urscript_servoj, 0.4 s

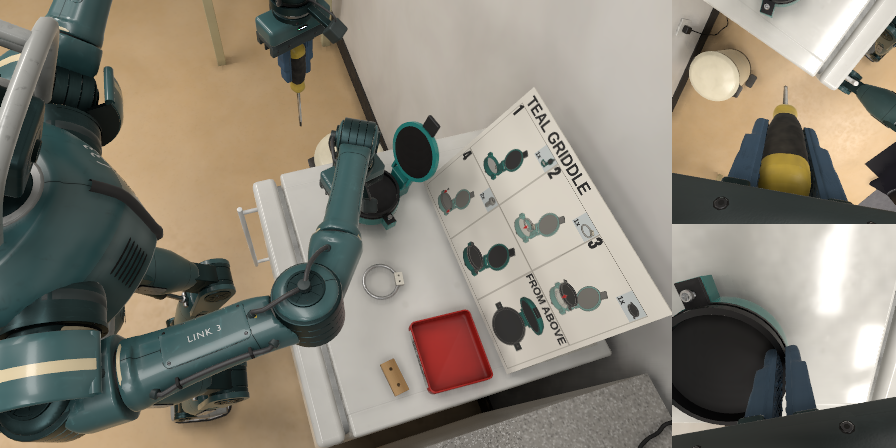R joints 93 -4 -102 64 -81 80 -40, 492 75 907, 0 0 -100, -96 -29 0, 5. L joints 138 48 -121 103 -59 90 160, 425 243 1112, 0 -1 -100, -91 -40 0, 29. Torso joints 375. Base. Camera 328 -354 1743, 14 41 -90, 97 -23 4
servoj([1.6267, -0.0661, -1.7851, 1.1193, -1.4219, 1.4040, -0.6996]) # right
rq_move(243) # right
servoj([2.4046, 0.8427, -2.1123, 1.7933, -1.0306, 1.5781, 2.7919]) # left
rq_move(188) # left
set_torso([0.375])
set_base([0.000, 0.000, 0.0000])

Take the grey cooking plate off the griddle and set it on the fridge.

servoj([1.6470, -0.0622, -1.7712, 1.1250, -1.4100, 1.4239, -0.6989]) # right
rq_move(255) # right
rq_move(254) # left
set_base([0.000, 0.000, -0.0001])
